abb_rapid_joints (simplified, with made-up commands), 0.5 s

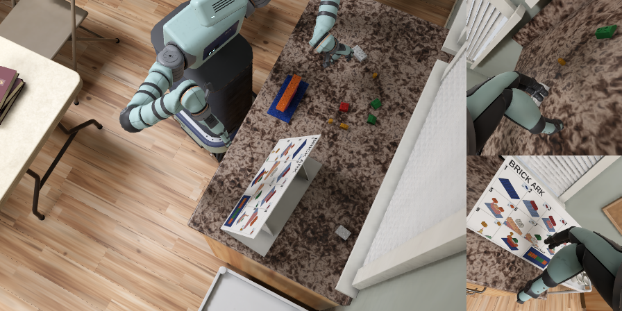R joints 108 90 -43 103 139 -126 85, 476 -314 292, 0 0 -100, 100 0 0, 81, tips 13 -10 103, 18 89 104, 3 90 105. L joints 127 76 -105 115 121 -117 162, 515 289 78, 0 0 -100, -47 -88 0, 46, tips 13 -10 104, 17 -69 106, 3 -68 105. Torso joints 165. Base. Camera 1010 -648 1870, -27 19 -95, 69 73 -5
T_ROB_R: MoveAbsJ [107.5,90.2,-42.8,102.7,138.6,-126.4,85.4], v10, fine, tool0;
T_ROB_R: g_MoveTo 80.6;
T_ROB_R: Set_thumb [12.6,-10.3,103.3];
T_ROB_R: Set_index [17.8,89.0,104.3];
T_ROB_R: Set_middle [3.4,89.6,105.3];
T_ROB_L: MoveAbsJ [127.4,75.8,-105.3,115.4,120.7,-117.5,161.6], v10, fine, tool0;
T_ROB_L: g_MoveTo 46.3;
T_ROB_L: Set_thumb [12.7,-9.6,104.4];
T_ROB_L: Set_index [17.2,-68.7,105.6];
T_ROB_L: Set_middle [3.1,-68.4,105.2];
Set_torso [165.2];
Set_base [0.0,0.0,0.0];

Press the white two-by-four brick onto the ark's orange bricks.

T_ROB_L: MoveAbsJ [122.6,82.3,-109.5,105.8,117.8,-117.2,162.1], v300, fine, tool0;
T_ROB_L: g_MoveTo 46.4;
T_ROB_L: Set_thumb [13.0,-9.3,104.4];
T_ROB_L: Set_index [17.2,-68.9,105.6];
T_ROB_L: Set_middle [3.1,-68.4,105.1];
